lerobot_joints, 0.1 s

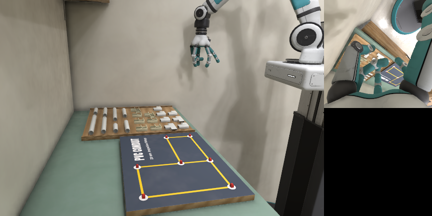R joints 31 15 113 0 52 -121, 465 -246 283, 0 0 -100, 0 100 0, 63, tips 0 -24 146, 111 -36 130, 34 47 147, -22 30 147, 15 5 115. Torso joints 816. Base. Camera 654 982 387, 0 -96 -28, -100 -1 3
{"j1.pos": 31.3, "j2.pos": 15.4, "j3.pos": 112.7, "j4.pos": 0.0, "j5.pos": 51.9, "j6.pos": -121.3, "grip.pos": 40, "thumb_x.pos": 0.0, "thumb_y.pos": -24.4, "thumb_z.pos": 146.4, "index_x.pos": 110.7, "index_y.pos": -36.1, "index_z.pos": 129.8, "middle_x.pos": 34.1, "middle_y.pos": 46.8, "middle_z.pos": 146.9, "ring_x.pos": -21.6, "ring_y.pos": 29.5, "ring_z.pos": 147.0, "little_x.pos": 14.7, "little_y.pos": 4.6, "little_z.pos": 114.8, "t1.pos": 816.3, "forward.pos": 0.0, "left.pos": 0.0, "turn_left.pos": 0.0}

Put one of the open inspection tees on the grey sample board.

{"j1.pos": 31.2, "j2.pos": 15.0, "j3.pos": 112.6, "j4.pos": 0.0, "j5.pos": 52.5, "j6.pos": -121.2, "grip.pos": 40, "thumb_x.pos": 0.0, "thumb_y.pos": -24.5, "thumb_z.pos": 146.4, "index_x.pos": 111.6, "index_y.pos": -36.5, "index_z.pos": 128.9, "middle_x.pos": 33.9, "middle_y.pos": 47.0, "middle_z.pos": 146.6, "ring_x.pos": -21.3, "ring_y.pos": 29.3, "ring_z.pos": 146.9, "little_x.pos": 20.7, "little_y.pos": 6.6, "little_z.pos": 101.8, "t1.pos": 792.4, "forward.pos": 0.0, "left.pos": 0.0, "turn_left.pos": 0.0}
